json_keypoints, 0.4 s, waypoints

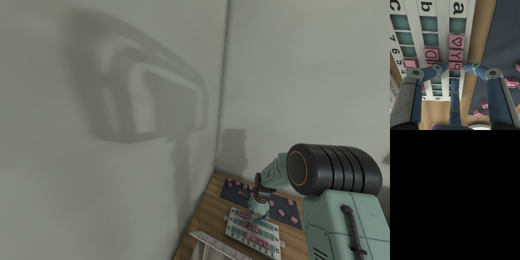R 451 -132 39, 0 0 -100, 54 -84 0, 35, tips 0 -27 147, 23 14 146, -19 11 145. Base. Camera 65 203 742, 90 -7 -44, -7 -100 0
{"arm": {"points": [451.0, -131.8, 158.8, 436.1, -108.8, 38.8, 465.7, -154.8, 38.7], "thumb": [0.0, -27.0, 146.7], "index": [23.2, 14.2, 146.4], "middle": [-18.9, 11.0, 145.0]}, "base": [0.0, 0.0, 0.000]}

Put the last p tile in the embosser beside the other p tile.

{"arm": {"points": [474.2, -143.7, 177.9, 456.3, -123.0, 57.6, 488.7, -170.2, 58.3], "thumb": [0.0, -27.1, 146.7], "index": [23.2, 13.2, 146.4], "middle": [-23.4, 13.3, 146.4]}}
